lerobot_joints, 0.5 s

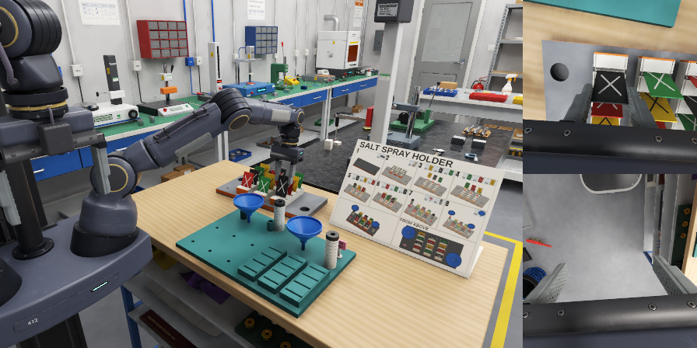R joints -44 19 -3 80 -14 94 41, 376 -29 381, 0 0 -100, 0 100 0, 110. L joints 51 48 -58 51 40 86 2, 208 730 112, 1 -17 -99, -100 -9 0, 44. Torso joints 578. Base. Camera 869 -176 601, -60 70 -39, 76 65 0
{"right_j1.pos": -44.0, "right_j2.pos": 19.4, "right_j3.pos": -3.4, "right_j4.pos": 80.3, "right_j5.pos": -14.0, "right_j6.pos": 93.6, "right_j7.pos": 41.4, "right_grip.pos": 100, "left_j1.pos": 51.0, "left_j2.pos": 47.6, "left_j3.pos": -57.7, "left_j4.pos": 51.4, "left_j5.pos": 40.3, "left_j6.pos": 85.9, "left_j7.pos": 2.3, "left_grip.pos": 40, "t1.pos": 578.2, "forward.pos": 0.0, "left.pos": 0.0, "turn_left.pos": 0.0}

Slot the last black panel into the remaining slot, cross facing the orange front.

{"right_j1.pos": -44.0, "right_j2.pos": 19.4, "right_j3.pos": -3.4, "right_j4.pos": 80.2, "right_j5.pos": -14.0, "right_j6.pos": 93.6, "right_j7.pos": 41.5, "right_grip.pos": 100, "left_j1.pos": 49.4, "left_j2.pos": 48.2, "left_j3.pos": -57.3, "left_j4.pos": 55.5, "left_j5.pos": 40.3, "left_j6.pos": 82.0, "left_j7.pos": 1.4, "left_grip.pos": 31, "t1.pos": 578.2, "forward.pos": 0.0, "left.pos": 0.1, "turn_left.pos": 0.0}
